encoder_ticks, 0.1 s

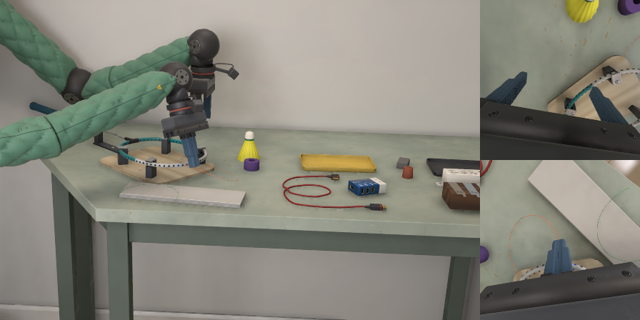R joints 45 8 -48 82 18 -102 76, 880 18 860, 28 -19 -94, -55 -83 0, 0. L joints 37 24 -24 90 36 -115 24, 842 279 903, 0 0 -100, 0 -100 0, 110. Torso joints 768. Camera 1249 -1552 1388, -15 94 -31, 99 17 3
2555,2141,1497,2976,2249,888,2917,0,2466,2316,1780,3074,2453,744,2318,110,768

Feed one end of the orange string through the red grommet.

2556,2139,1496,2975,2248,888,2917,4,2466,2316,1781,3074,2453,744,2318,110,768
